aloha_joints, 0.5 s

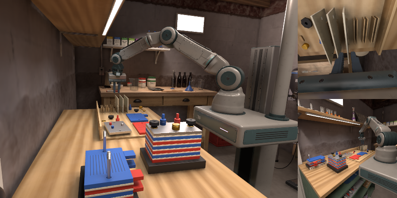R joints 48 53 9 63 -23 55 -123, 536 -519 1008, 0 -29 -96, 100 2 0, 17. Torso joints 590. Base. Camera 680 756 1180, -28 -95 -17, -96 27 4
[0.838, 0.927, 0.149, 1.096, -0.407, 0.955, -2.138, 0.16, 0.590, 0.000, 0.000, 0.000]

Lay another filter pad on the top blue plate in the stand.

[0.605, 0.881, -0.132, 1.370, -0.672, 0.596, -1.748, 0.14, 0.590, 0.000, 0.000, 0.000]
